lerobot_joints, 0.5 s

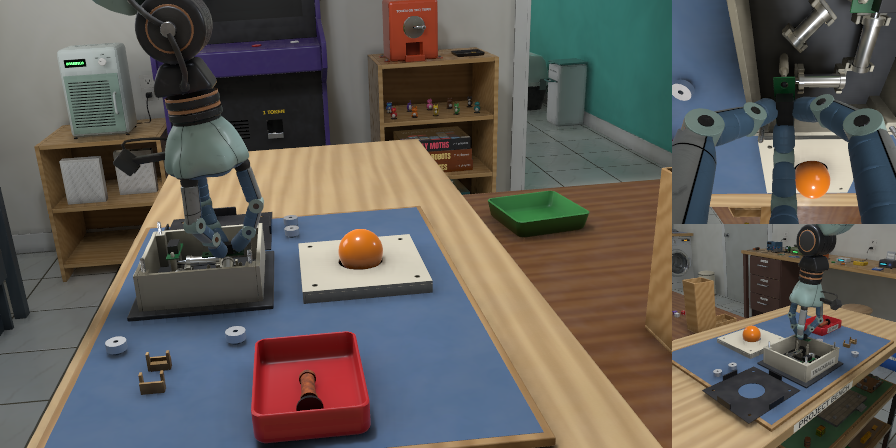R joints 1 23 105 0 37 -61, 488 -7 83, 10 0 -99, 50 86 5, 12, tips 0 -14 146, 13 8 146, -11 6 146. Torso joints 256. Base. Camera 583 -799 388, 4 94 -35, 100 -7 -6
{"j1.pos": 0.8, "j2.pos": 22.8, "j3.pos": 105.2, "j4.pos": 0.2, "j5.pos": 37.2, "j6.pos": -60.7, "grip.pos": 8, "thumb_x.pos": 0.0, "thumb_y.pos": -13.6, "thumb_z.pos": 146.2, "index_x.pos": 13.3, "index_y.pos": 7.5, "index_z.pos": 146.1, "middle_x.pos": -11.2, "middle_y.pos": 6.4, "middle_z.pos": 146.2, "t1.pos": 256.2, "forward.pos": 0.0, "left.pos": 0.0, "turn_left.pos": 0.0}

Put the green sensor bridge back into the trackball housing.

{"j1.pos": 1.5, "j2.pos": 23.1, "j3.pos": 108.5, "j4.pos": 2.8, "j5.pos": 30.8, "j6.pos": -62.9, "grip.pos": 0, "thumb_x.pos": 0.0, "thumb_y.pos": -8.8, "thumb_z.pos": 144.0, "index_x.pos": 7.6, "index_y.pos": 3.4, "index_z.pos": 143.1, "middle_x.pos": -5.5, "middle_y.pos": 3.4, "middle_z.pos": 143.2, "t1.pos": 256.2, "forward.pos": -0.1, "left.pos": -0.2, "turn_left.pos": 0.0}
